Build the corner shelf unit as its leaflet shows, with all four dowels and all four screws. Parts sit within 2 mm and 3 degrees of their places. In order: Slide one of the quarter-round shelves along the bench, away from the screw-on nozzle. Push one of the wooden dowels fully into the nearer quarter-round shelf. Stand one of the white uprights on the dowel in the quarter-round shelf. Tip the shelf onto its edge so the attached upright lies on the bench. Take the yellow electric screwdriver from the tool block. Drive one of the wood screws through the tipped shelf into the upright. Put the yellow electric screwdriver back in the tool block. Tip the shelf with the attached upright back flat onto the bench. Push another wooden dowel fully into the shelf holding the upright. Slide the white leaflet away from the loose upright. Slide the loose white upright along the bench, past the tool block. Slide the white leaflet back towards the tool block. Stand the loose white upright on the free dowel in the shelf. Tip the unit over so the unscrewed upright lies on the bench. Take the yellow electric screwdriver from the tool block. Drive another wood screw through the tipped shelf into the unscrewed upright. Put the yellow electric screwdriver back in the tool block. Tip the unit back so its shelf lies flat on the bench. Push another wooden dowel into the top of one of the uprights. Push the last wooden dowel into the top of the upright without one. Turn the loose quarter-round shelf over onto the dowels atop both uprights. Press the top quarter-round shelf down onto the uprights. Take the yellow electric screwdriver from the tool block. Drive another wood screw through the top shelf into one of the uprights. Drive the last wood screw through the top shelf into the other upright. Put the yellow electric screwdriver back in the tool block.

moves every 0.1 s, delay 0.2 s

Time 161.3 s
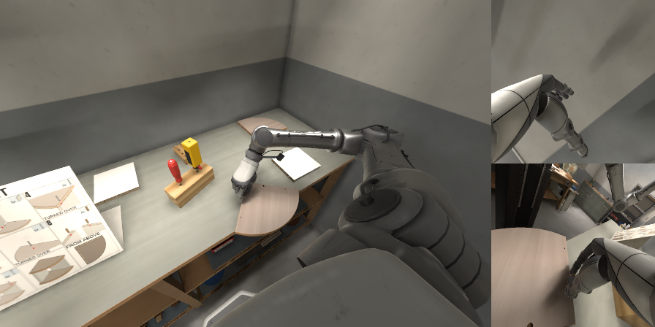C546 R499639345496600495440494420000t518541623i520560624m507548573r489545565e596579347 L316530286436565540539573444104t509510633i525388635m507387635r489387631e364597225 E467545

Rt501506498i501493497
Rt500506498i500494497m500500499
Rt501507498i501493497m500500498r500501499
Rt500506499i501494498
Rt500502499i501498499m500501500r500500499
Rt500499500i500501500m500500501r500499501
Rr500499501
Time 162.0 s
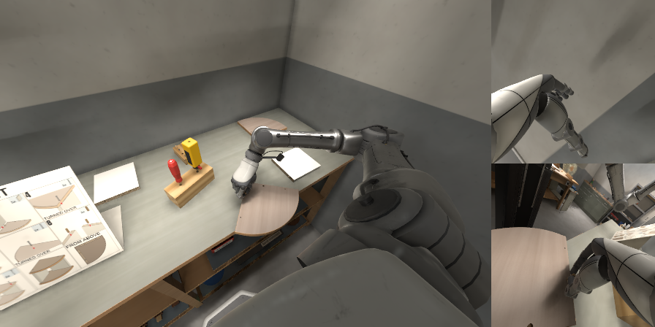C546 R499639345496600495440494420000t518540622i520560624m507548570r489546562e596579347 L316530286436565540539573444104t509510633i525388635m507387635r489387631e364597225 E467545

Rt500499500i500501500
Rt500499500i500501500
Rt500497500i500503500
Rt499495500i499507500m500499503r500499502
R501499499i499505500m500499506r500499505
Rt500498500m500500507r500499506
Rm500500506r500499505
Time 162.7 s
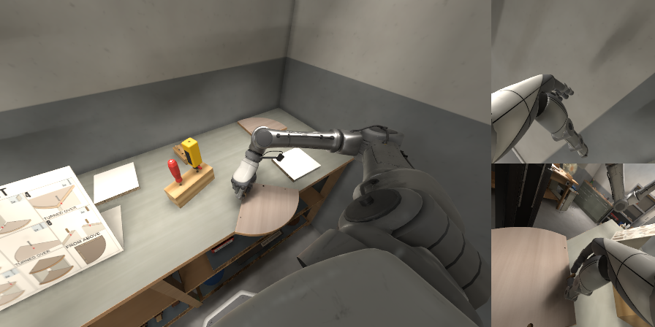C546 R499639345496600495440494420005t517536622i519566624m507547572r489544564e596579347 L316530286436565540539573444104t509510633i525388635m507387635r489387631e364597225 E467545

Rr500500504
Rr500500502
Rm499500501
hold
R500498499
R500493499m500500501
R501487499
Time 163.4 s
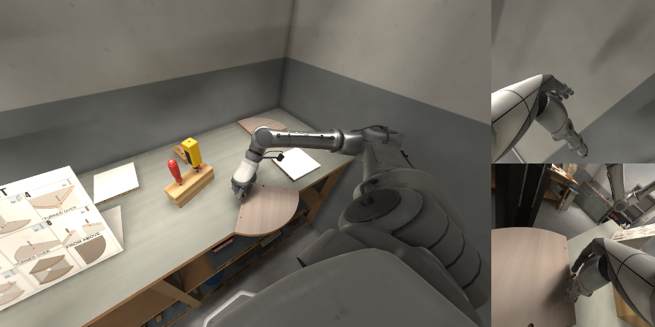C546 R499639345496600495440494420006t517534622i519567624m506547579r489544571e596579347 L316530286436565540539573444104t509510633i525388635m507387635r489387631e364597225 E467545

R501487500
R500492498
R496496492e495498503
R492499488
R494501490
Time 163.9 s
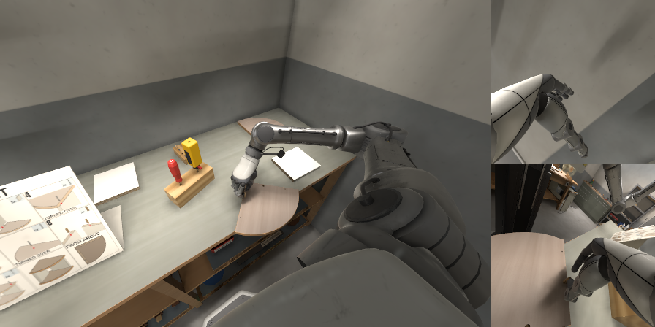C546 R498635345496600495440494420006t517534622i519567624m507547580r489544571e596577347 L316530286436565540539573444104t509510633i525388635m507387635r489387631e364597225 E467545

R498503496
hold
hold
hold
hold
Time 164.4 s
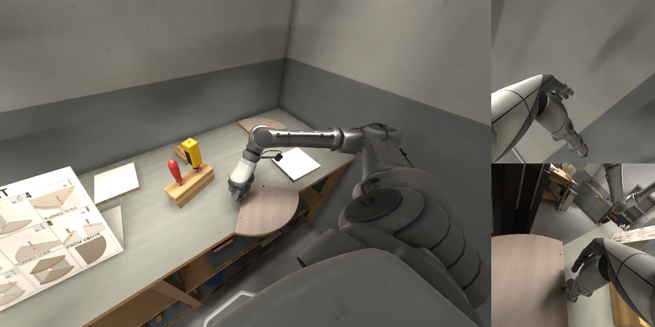C546 R496636342496600495440494420006t517535622i519567624m507547580r489544571e595578348 L316531286436565540539573444104t509510633i525388635m507387635r489387631e364597225 E467545

R500501499
R500504499
R500506498
R500508498
R500509498
R500510498
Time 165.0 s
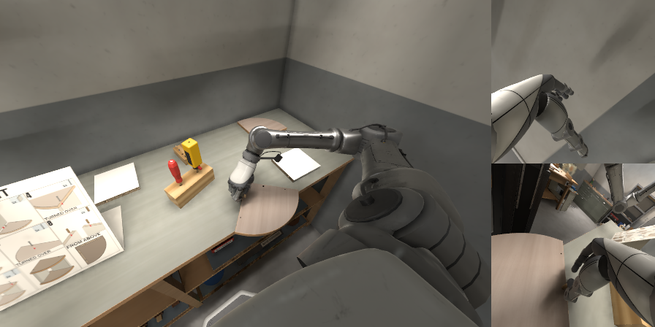C546 R496637342496600496440494420006t517534622i519567624m507547580r489544571e595579348 L316531286435565540539573444104t509510633i525388635m507387635r489387631e364597225 E467545

R500511498
R500512498t500500503
R500512497
R500512497
R500513497
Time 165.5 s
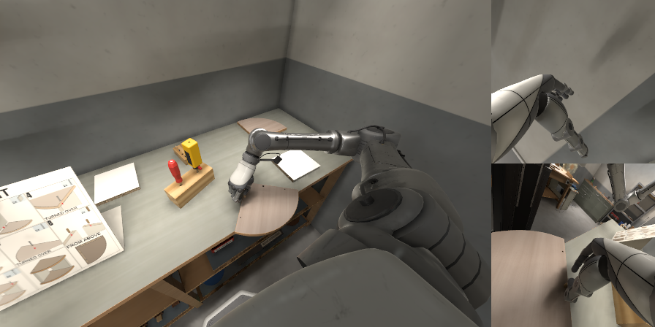C546 R496639343496600497440495420006t517535620i519567624m507547580r489544571e594580348 L315531287435565540539573444104t509510633i525388635m507387635r489387631e364598225 E467545

R500514497t500499505
R500515497
Rt499498506
R499515496t499498507
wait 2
R500516497t499498506
hold
R500511496t498492506i499505499
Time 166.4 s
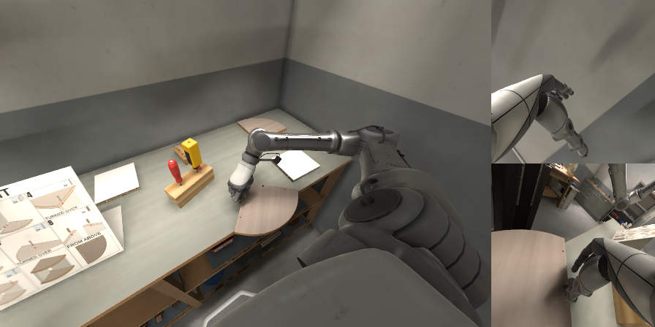C546 R496639343497600498440496420005t517536620i519567624m507547580r489544571e594580349 L315531287436565540539573444104t509510633i525388635m507387635r489387631e364598226 E467545

R500502496t497486506i499508499
R500489498496500502500t496481506i498511500
R501474500495500503500t496476503i499511500
R502459501493500505500t497481502i499511503
R503449501490500508500t498491503i499511507
R502447502488500509500t499498505i499509508
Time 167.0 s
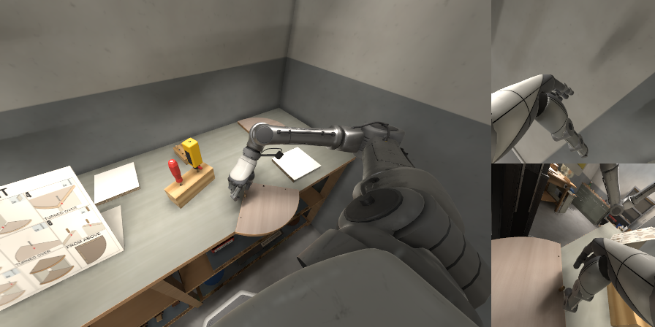C546 R496629342493599491440489421036t513512626i517582624m507547580r489544571e596575348 L316530286436565540539573444104t509510633i525388635m507387635r489387631e364597225 E467545

R502449503488500509500t499499504i500505505
R501456503489500507500t500500502
R501467501491499505500t500501500
R501480500494499503500
hold
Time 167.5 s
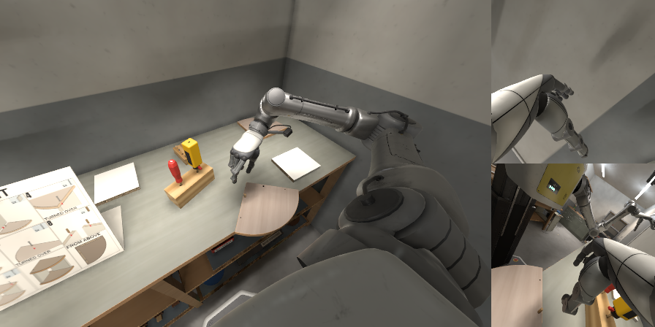C546 R496606343481595474443468425043t512509631i516591632m507547580r489544571e599569348 L316530286436565540539573444104t509510633i525388635m507387635r489387631e364597225 E467545

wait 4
R500500499
hold
hold
B499500499
B493497490
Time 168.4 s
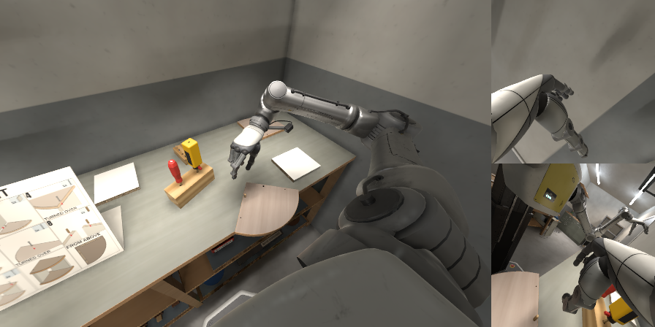C546 R496603343479593470444464426042t512510630i516591632m507547580r489544571e599569348 L316530286436565540539573444104t509510633i525388635m507387635r489387631e364597225 E467545

B481493473
B468489456
B459486444
B456484438
B457485439
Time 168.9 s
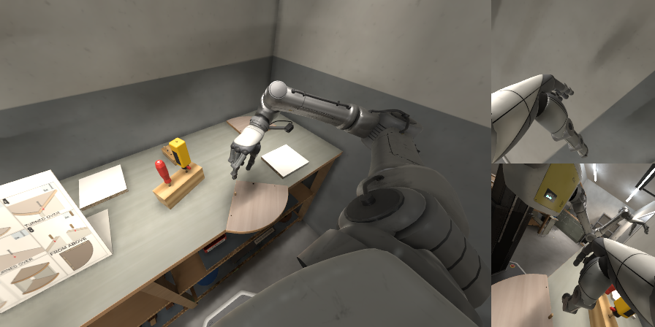C546 R497603342480593470444464426042t512510630i516591632m507547580r489544571e601568346 L316532286436566540540573444104t509510633i525388635m507387635r489387631e366597224 E467545

B464488449
B474491464
B487495481
R497500500500500500500
Re501497500
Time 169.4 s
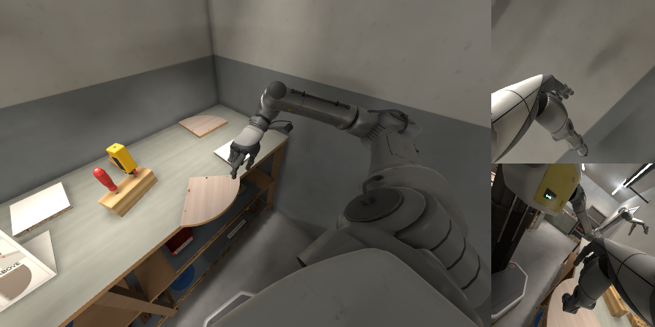C546 R496603343479593470444463426042t512510630i516591632m507547580r489544571e597569349 L315530287435565540539573444104t509510633i525388635m507387635r489387631e362597225 E467545

hold
hold
hold
hold
hold
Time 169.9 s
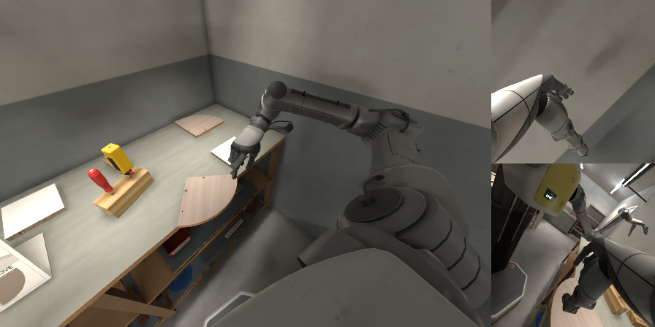C546 R497603343479593470444463426042t512510630i516591632m507547580r489544571e599568348 L316531286436565540539573444104t509510633i525388635m507387635r489387631e364597225 E467545

hold
R499499507500506499500t499498503i500503503
R498499515501512497500t499495503i500506503
R497499521501515496500t499493503i500509503
R495499524501517496500t498490501i500510501
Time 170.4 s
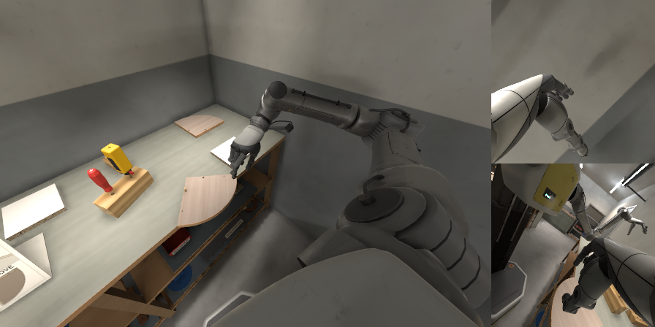C546 R496603344478593471441464428043t512510631i516592633m507547580r489544571e600567347 L316531286436565540539573444104t509510633i525388635m507387635r489387631e364597225 E467545

R495499526501519496500t498489500i500510500
R495499526501519496500t498488499i500510499
R495499525502518496500t498491499i500508499
R495499525502519496500 L501499498
R495498525502519496500
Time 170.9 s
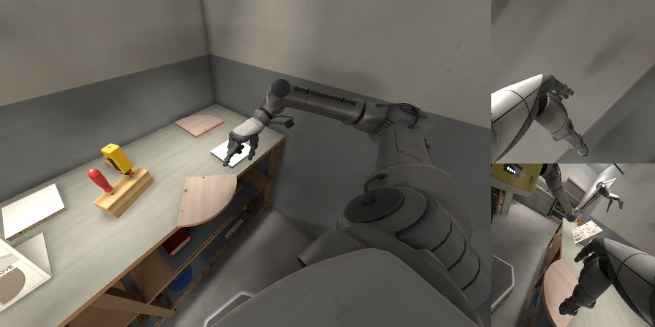C546 R493603359478595479417471452069t509493633i516610635m507547580r489544571e602562347 L316531286436565540539573444104t509510633i525388635m507387635r489387631e364597225 E467545

R495498525502519496500e499488502
R494499526501519496500
R494499526501519496500 L500499499
R494499526502519496500
R495499525502519495500
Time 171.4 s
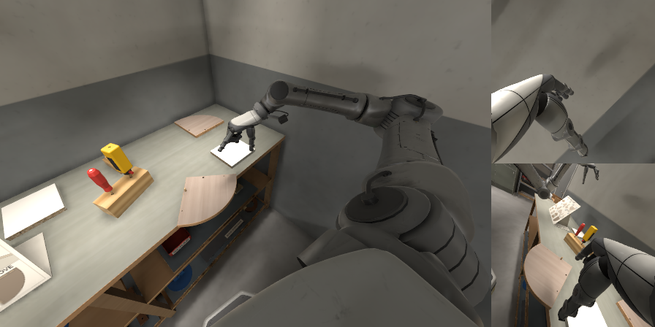C546 R490603372480597487405478480074t509490633i516612634m507547580r489544571e602558347 L316530286436565540539573444104t509510633i525388635m507387635r489387631e364597225 E467545

R494498525502518495500
R494499525502518496500
R494499525502519496500
R494499525502519496500
R494499526502519495500
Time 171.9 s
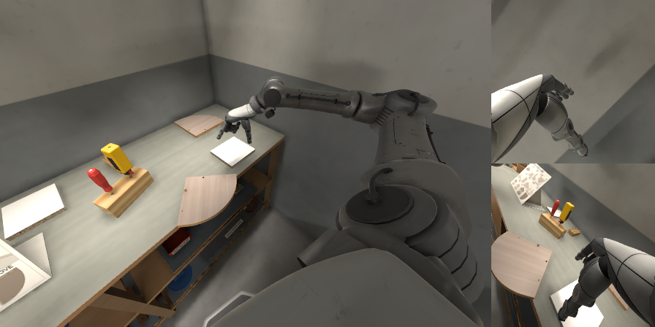C546 R487603387486599495402487513074t509490633i516612634m507547580r489544571e599556350 L316530286436565540539573444104t509510633i525388635m507387635r489387631e364597225 E467545

R494499526502519495500
R494499526502519496500
R493501526502519496500
R494505526502519495500
R494511525502518495500
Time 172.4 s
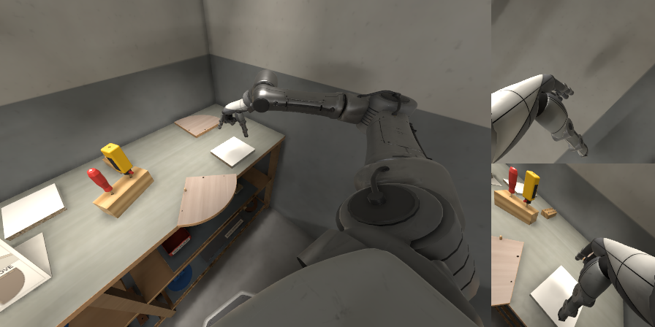C546 R485603401493600500411494545074t509490633i516612634m507547580r489544571e591558354 L316530286436565540539573444104t509510633i525388635m507387635r489387631e364597225 E467545

R494524522502516496500
R495537518501513497500
R498545510501508498500
R500547502
R501538498e495520497
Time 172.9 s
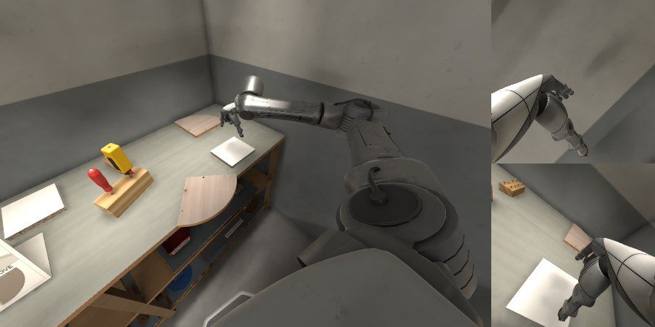C546 R482615415501600502429499571074t509490633i516612634m507547580r489544571e580570358 L316530286436565540539573444104t509510633i525388635m507387635r489387631e364597225 E467545

R501526498
R501513499
R500504499
hold
hold
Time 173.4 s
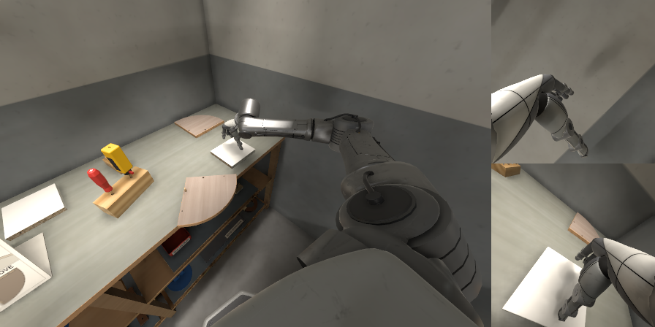C546 R482630415502600503430499572074t509490633i516612634m507547580r489544571e579576356 L316530286435565540539573444104t509510633i525388635m507387635r489387631e364597225 E467545

hold
hold
hold
R501498499
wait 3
R501505500
R501511500
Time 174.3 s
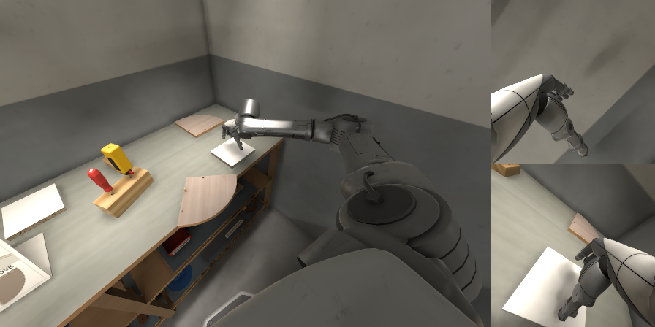C546 R482630415502600503430499572074t509490633i516612634m507547580r489544571e579576356 L316530286436565540539573444104t509510633i525388635m507387635r489387631e364597225 E467545

R501517499501500500500
R500518499
R500516499
R501511499
hold
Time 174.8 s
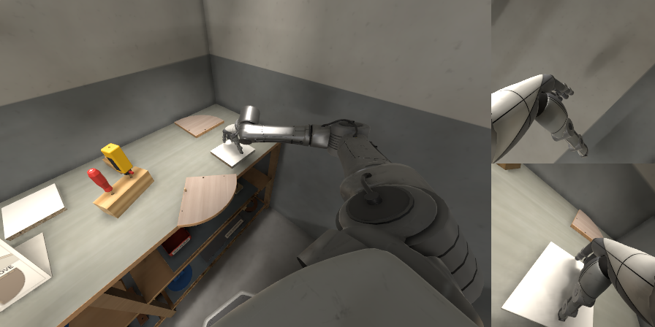C546 R482637415502600504430499572074t509490633i516612634m507547580r489544571e578580355 L316530286436565540539573444104t509510633i525388635m507387635r489387631e364597225 E467545

R501501499
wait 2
R500500499
R501502498
R501504497
R501504498
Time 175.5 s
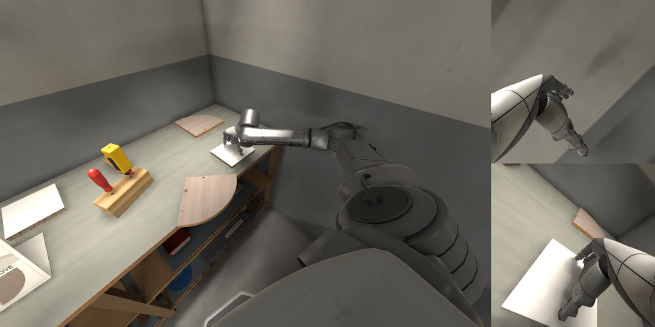C546 R482640415502600504430499572074t509490633i516612634m507547580r489544571e578582355 L316530286436565540539573444104t509510633i525388635m507387635r489387631e364597225 E467545

R501504498
R501505499
R502506499i501499500
R503506498500497500500
R505506498500492500500
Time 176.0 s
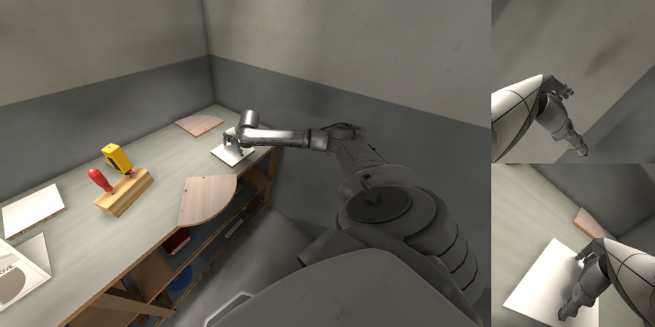C546 R482641415502600504430499571074t509489633i516613634m507547580r489544571e578582355 L316530286436565540539573444104t509510633i525388635m507387635r489387631e364597225 E467545

R508506499500488501500
R510506499500485501500t500501500i501498501
R510506499500484501500
R510507499500483501500i502497502
R510507499500483501500t501503501i503496502
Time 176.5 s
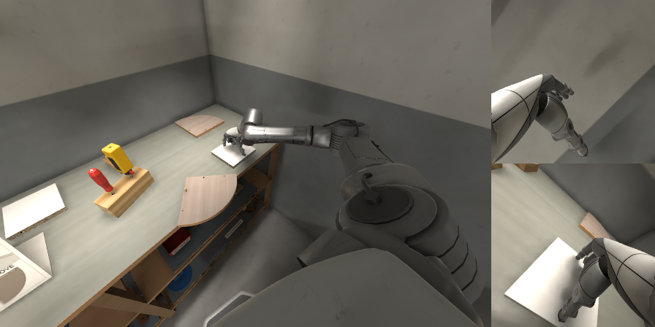C546 R484641415502600504418500558076t509488632i515614633m507547580r489544571e580578356 L316531286436565540539573444104t509510633i525388635m507387635r489387631e364597225 E467545

R510507499500483501500t501504501
R510507499500482500500t501505501i503494502
R511507499500482500500t501507501
R511507498499482501500
R511508498499482501500i502493502
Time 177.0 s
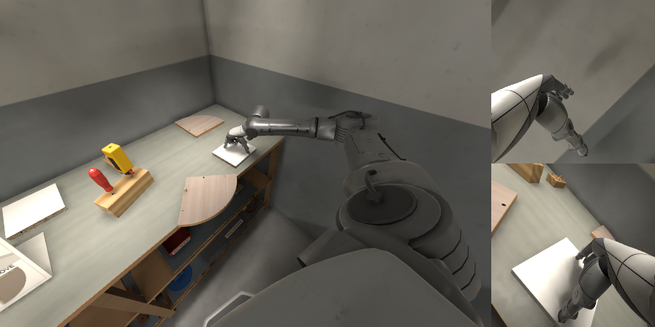C546 R487641415501600504406500534076t509488632i516615633m507547580r489544571e581572357 L316531286436565540539573444104t509510633i525388635m507387635r489387631e364597225 E467545

R510508499499483501500
R510508498499483501500
R510508497499482501500i501493502
R510508497499482501500i501492502
R510507497499482501500i501491503
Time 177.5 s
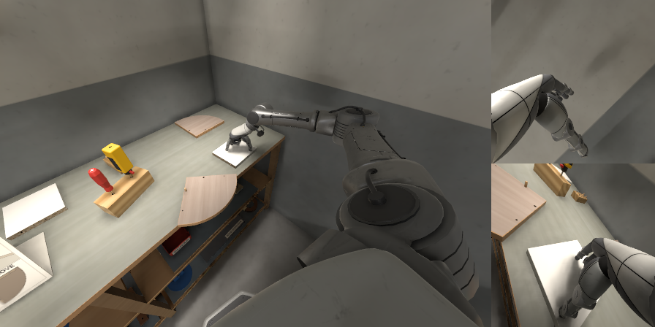C546 R491641415500600504400500502069t509494633i517612634m507547580r489544571e580571358 L315531287436565540539573444104t509510633i525388635m507387635r489387631e364597225 E467545

R511507497499482501500i501490503
R510507497499483501500i502489503
R510508497499483500500i502490502
R510507496499482500500i502490502
R509507496499482500500
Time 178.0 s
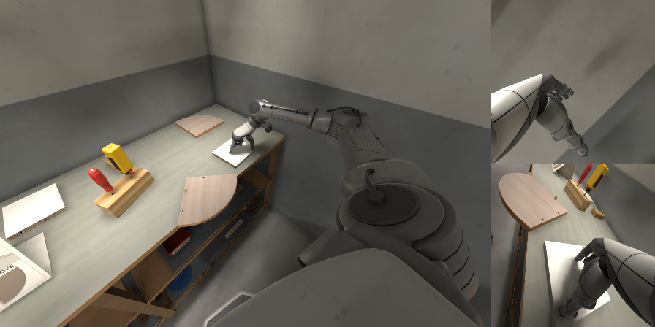C546 R494640413499600504403500475067t510495633i516608635m507547580r489544571e577572359 L316531286436565540539573444104t509510633i525388635m507387635r489387631e364597225 E467545

R509507496499482500500
R510507495499483499500
R510507494500483499500
R511507494500483499500i503493502
R514507491499484499500
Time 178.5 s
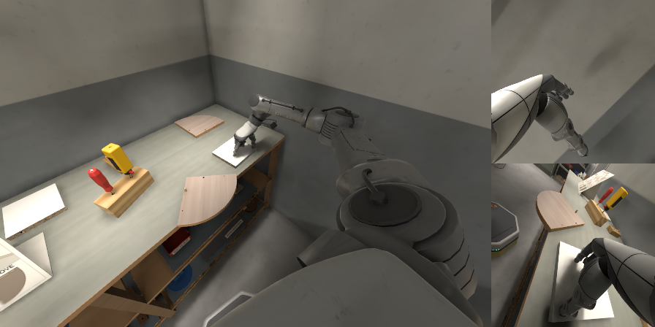C546 R497640412497600503415499447065t510495633i516605636m507547580r489544571e572573360 L316530286436565540539573444104t509510633i525388635m507387635r489387631e364597225 E467545

R517507488499487499500i504493502
R520506484
R522506482500497498500i504495501
R520506484
R514506489i504495501
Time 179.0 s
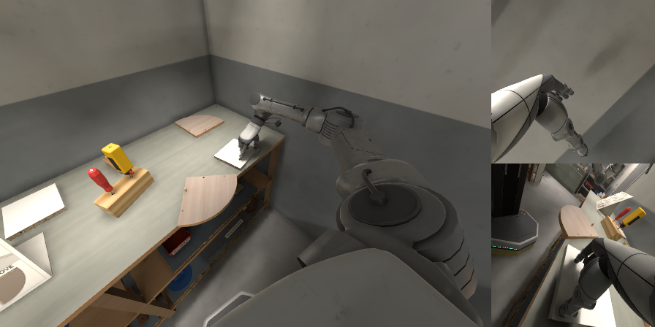C546 R504640407495600502429498430065t509494633i516604636m507547580r489544571e574573359 L316531286436565540539573444104t509510633i525388635m507387635r489387631e364597225 E467545

R508506494i504495501
hold
hold
Ri504494502
hold
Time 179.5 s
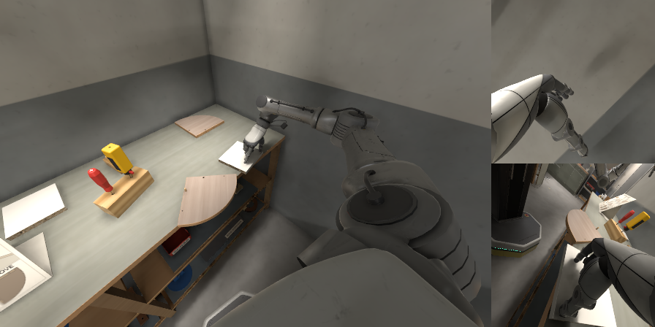C546 R509640403496600502429499429065t509494633i517605636m507547580r489544571e580573357 L316531286436565540539573444104t509510633i525388635m507387635r489387631e364597225 E467545

Ri504493502
R503506497
Ri503494501
hold
R503501498i503495501
R503493499
R502481499t500498500
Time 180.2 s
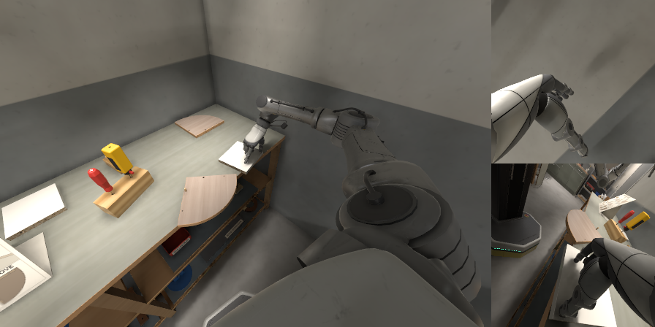C546 R509640402496600502429498429065t509494633i518604636m507547580r489544571e580572357 L316530286436565540539573444104t509510633i525388635m507387635r489387631e364597225 E467545

R500467499t499496500i499503499
R500459499i497510498
R499455499i497512497e500478504
R500461499t500499500
R500471499
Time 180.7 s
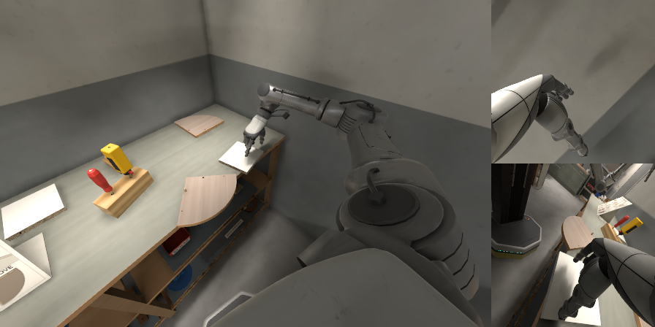C546 R509626402497600503430500429070t509490633i518607636m507547580r489544571e582567357 L316530286435565540539573444104t509510633i525388635m507387635r489387631e364597225 E467545

R500483499
hold
R500498499
R500499499
hold
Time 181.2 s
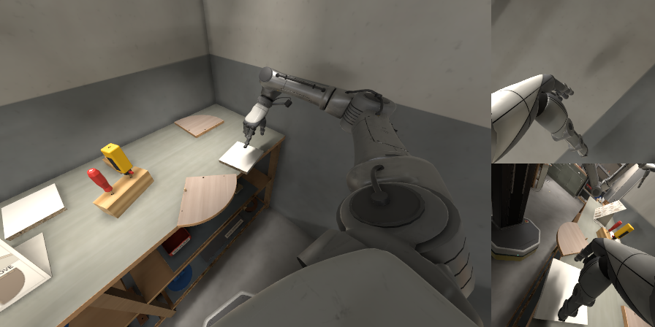C546 R509615402497600502430500429072t509490633i517608635m507547580r489544571e583560357 L316530286436565540539573444104t509510633i525388635m507387635r489387631e364597225 E467545

R503495496502498503500
R508489491505496507500
R513485486507495510500
R515484484508493513500
R515489483509492514500
R515496483509492514500
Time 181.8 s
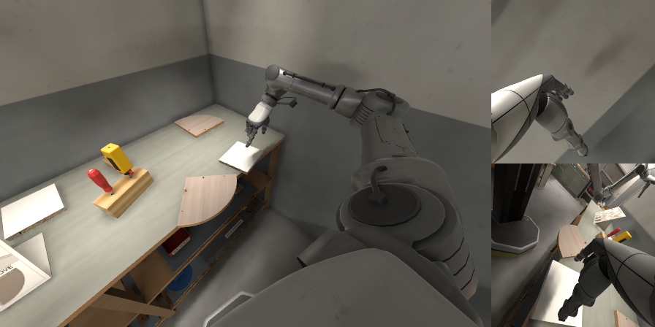C546 R511612399489599508433498425072t509490633i517608635m507547580r489544571e591558354 L316530286436565540539573444104t509510633i525388635m507387635r489387631e364597224 E467545

R512511486508493512500
R508528490506495509500e512508490
R504541494e503517496
R502546497e497523500
R500541498500500500500e494524502
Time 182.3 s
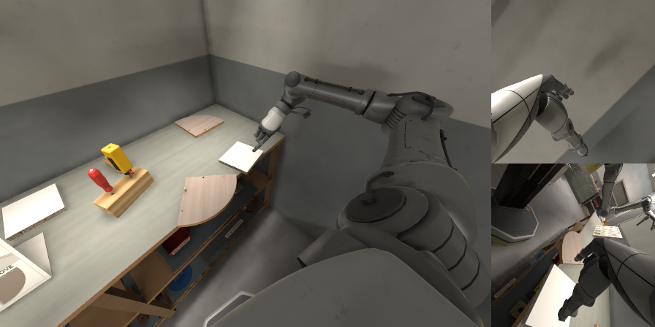C546 R517615393465592520444497417072t509490633i517608635m507547580r489544571e605557345 L316531286436565540539573444104t509510633i525388635m507387635r489387631e364597225 E467545

R500529499e494518502
R501516499e496508502
Re497503502
R500500498
hold
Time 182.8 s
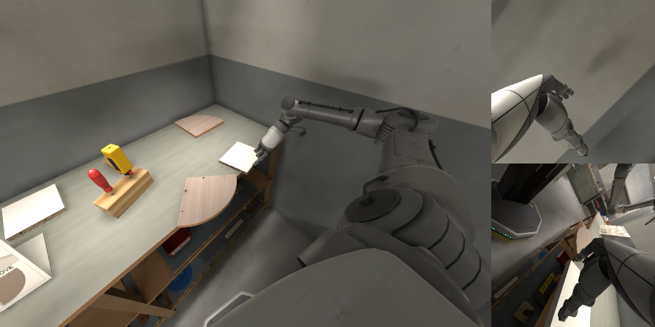C546 R517633392464591520445496417072t509490633i517608635m507547580r489544571e604565344 L316531286436565540539573444104t509510633i525388635m507387635r489387631e364597224 E467545

hold
hold
R500505499
R501512500
R501520500
R500524500
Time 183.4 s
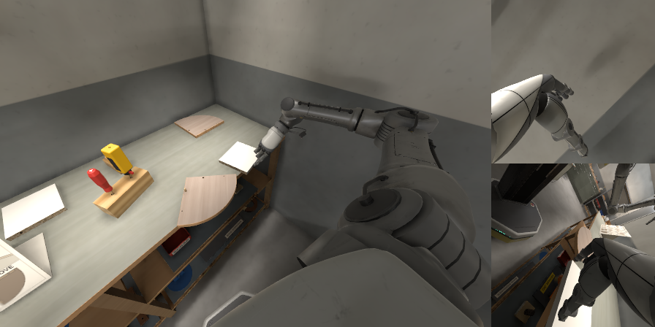C546 R517634392464591520445497417072t509490633i517608635m507547580r489544571e604566344 L316530286436565540539573444104t509510633i525388635m507387635r489387631e364597225 E467545

R496519501
R492510504501499500500
R489503507501498500500
R486500509500497500500
R480498514500495500500
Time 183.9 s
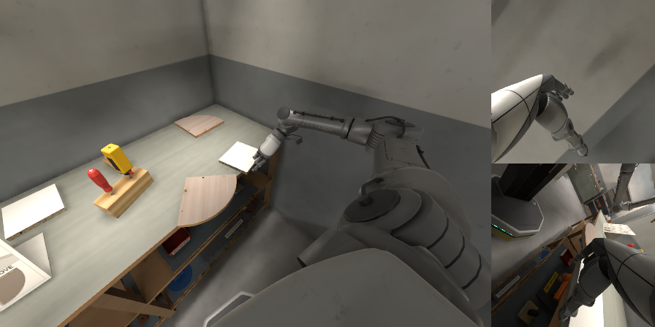C546 R515644394464591520446497416072t509490633i517608635m507547580r489544571e599574346 L316530286436565540539573444104t509510633i525388635m507387635r489387631e364597225 E467545

R475498519500494500500
R472499520501493500500i499505498
R471499519501492500500i499506498e456505519
R471498518501492500500t500501500e453502519
R470497518501493500500i500504498e451503516
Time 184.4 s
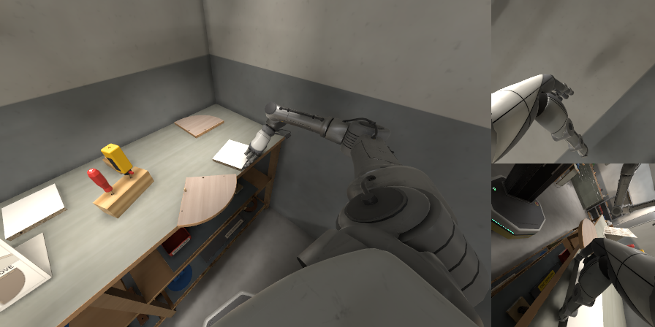C546 R503644403462591516455496411072t509489633i517609635m507547580r489544571e581579354 L316530286435565540539573444104t509510633i525388635m507387635r489387631e364597225 E467545

R470498516501493499500i500501500
R473499515501493499500i500499500
R478499511500495500500
R485498506500497500500
R497492502
